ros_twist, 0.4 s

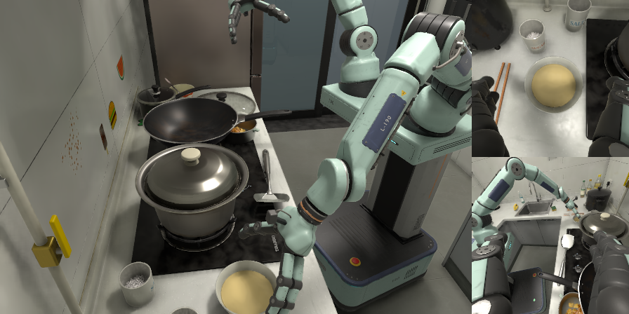R 519 -203 468, 5 92 -40, 96 -15 -22, 152, tips 0 -92 177, 15 90 178, -15 90 178. L 829 407 114, 60 -8 -79, -14 -99 0, 152, tips 0 109 165, 15 -108 167, -15 -108 167. Camera 1068 834 770, -33 -75 -58, -91 41 -1

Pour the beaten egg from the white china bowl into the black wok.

right_twist: {linear: {x: 0.000, y: 0.000, z: 0.000}, angular: {x: 0.00, y: 0.00, z: 0.00}}
right_gripper: {position: 0.152}
right_thumb: {thumb_x: 0.000, thumb_y: 0.000, thumb_z: 0.000}
right_index: {index_x: 0.000, index_y: 0.000, index_z: 0.000}
right_middle: {middle_x: 0.000, middle_y: 0.000, middle_z: 0.000}
left_twist: {linear: {x: 0.002, y: -0.001, z: -0.006}, angular: {x: -0.01, y: 0.00, z: 0.01}}
left_gripper: {position: 0.152}
left_thumb: {thumb_x: 0.000, thumb_y: 0.000, thumb_z: 0.000}
left_index: {index_x: 0.000, index_y: 0.003, index_z: 0.003}
left_middle: {middle_x: 0.000, middle_y: 0.003, middle_z: 0.003}
